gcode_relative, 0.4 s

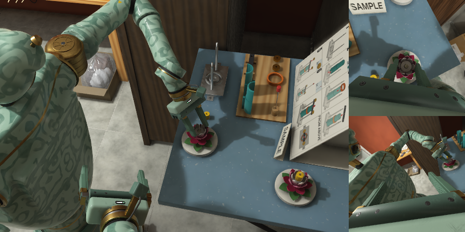R 344 -78 1223, -48 82 -31, 85 35 -40, 110. L 433 282 930, 48 -28 -83, -51 -86 0, 43. Camera 629 -407 1946, -22 56 -80, 96 29 -7

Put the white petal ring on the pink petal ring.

T1 G91 G1 X0.0 Y0.1 Z0.0
T2 G91 G1 X0.7 Y-0.2 Z-0.5 A0.3 B0.2 C0.0 S57.8
